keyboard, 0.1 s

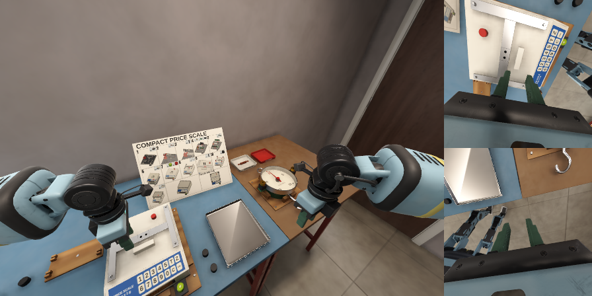R 248 417 255, 0 100 1, 88 0 48, 33. L -260 438 211, 0 100 0, 48 0 -87, 33. Base. Camera 602, 0 55 84, 100 0 0

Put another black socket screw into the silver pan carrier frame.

R> x1 L> d1 f4 s1
